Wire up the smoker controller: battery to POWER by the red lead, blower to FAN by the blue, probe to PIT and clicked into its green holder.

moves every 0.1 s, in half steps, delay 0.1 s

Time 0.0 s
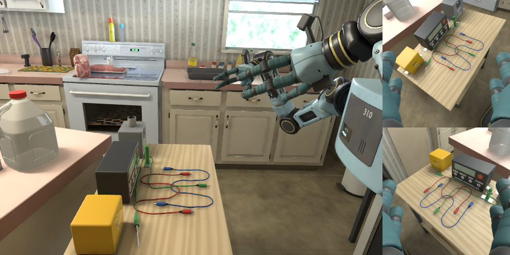C522 R538555487431536437434504575111t519434631i519566631m481566631r481434631e617599513 L539530379444558559580519557112t519566631i519434631m481434631r481566631e575553294

R502498500 L502500500
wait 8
Lt500499500i500501500m500501500r500499500
Lt500488500i500512500m500512500r500488500
hold
Lt500489500i500511500m500511500r500489500
Lt500489500i500511500m500511500r500489500
Lt500489498i500511500m500511500r500489500
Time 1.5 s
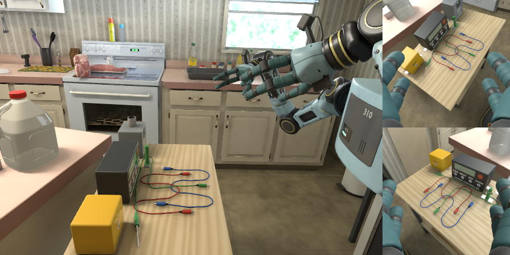C522 R538555487431536437434504575111t519434631i519566631m481566631r481434631e617599513 L539530379444558559580519557094t519554631i519445631m481445631r481555631e575553294

Lt500489494i500511496m500511496r500489496
Lt500487486i500511490m500511490r500489490
Lt500484483i500514484m500514484r500486484
Lt500487486i500515484m500515484r500485484
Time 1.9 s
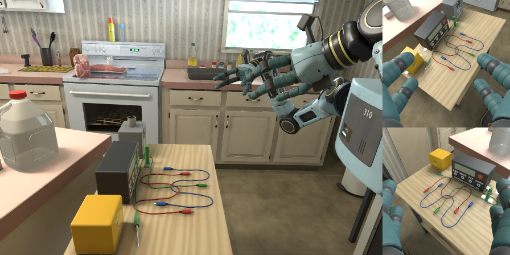C522 R538555487431536437434504575111t519434631i519566631m481566631r481434631e617599513 L539530379444558559580519557067t519540626i519457628m481457628r481543628e575553294

Lt500490490i500512487m500512487r500488487
L504498499t500492495i500509491m500509491r500491491
Lt500491497i500508494m500508494r500492494
Lt500497499i500508497m500508497r500492497
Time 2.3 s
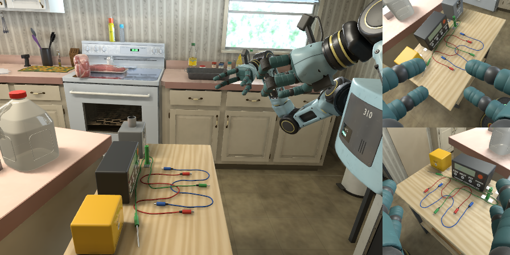C522 R538555487431536437434504575111t519434631i519566631m481566631r481434631e617599513 L539530379444558559580519557037t519525610i519473612m481473612r481527612e575553294

Lt500497499i500505499m500505499r500495499
Lt500493497i500507496m500507496r500493496
Lt500497500i500503500m500503500r500497500
Lt500495497i500509495m500509495r500491495 B501498498
